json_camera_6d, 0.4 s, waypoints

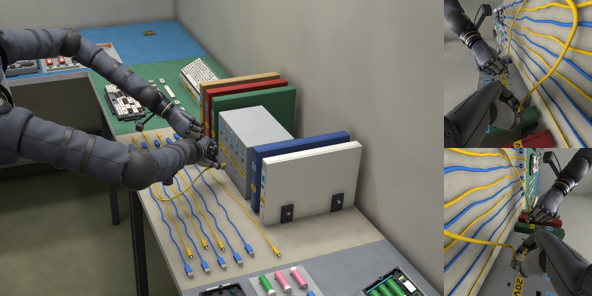R -9 51 1733, 73 40 55, -35 -48 80, 0, tips 15 36 125, 16 58 126, 7 44 66, -10 42 60, -21 41 54. L -68 -28 1870, 73 40 55, -34 -47 81, 0, tips 15 -37 124, 16 -59 126, 7 -44 67, -10 -42 60, -22 -41 54. Base. Camera 983, 1 -86 -50
{"right": {"position": [-0.009, 0.051, 1.733], "rotation": [-0.589, 0.779, 0.215, -0.346, -0.483, 0.804], "gripper": 0.000, "thumb": [0.015, 0.036, 0.125], "index": [0.016, 0.058, 0.126], "middle": [0.007, 0.044, 0.066], "ring": [-0.010, 0.042, 0.060], "little": [-0.021, 0.041, 0.054]}, "left": {"position": [-0.068, -0.028, 1.870], "rotation": [-0.585, 0.784, 0.209, -0.344, -0.473, 0.811], "gripper": 0.000, "thumb": [0.015, -0.037, 0.124], "index": [0.016, -0.059, 0.126], "middle": [0.007, -0.044, 0.067], "ring": [-0.010, -0.042, 0.060], "little": [-0.022, -0.041, 0.054]}, "base": [0.000, 0.000, 0.000]}

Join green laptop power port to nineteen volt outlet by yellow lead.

{"right": {"position": [0.000, 0.052, 1.737], "rotation": [-0.570, 0.789, 0.227, -0.346, -0.482, 0.805], "gripper": 0.001, "thumb": [0.016, 0.047, 0.122], "index": [0.017, 0.048, 0.123], "middle": [0.007, 0.045, 0.065], "ring": [-0.010, 0.043, 0.057], "little": [-0.022, 0.041, 0.052]}, "left": {"position": [-0.060, -0.029, 1.875], "rotation": [-0.595, 0.774, 0.218, -0.327, -0.481, 0.813], "gripper": 0.000, "thumb": [0.016, -0.046, 0.121], "index": [0.017, -0.050, 0.123], "middle": [0.007, -0.044, 0.064], "ring": [-0.010, -0.043, 0.057], "little": [-0.022, -0.042, 0.052]}, "base": [0.000, 0.000, 0.000]}
